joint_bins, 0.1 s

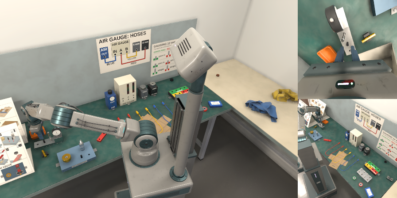R joints 8 67 -46 66 47 65 130, 624 -330 882, 0 0 -100, 8 100 0, 22. Torso joints 560. Base. Camera 246 679 1908, -22 -74 -63, -97 26 3

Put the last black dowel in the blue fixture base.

129 131 129 128 129 125 128 50 128 128 128 128
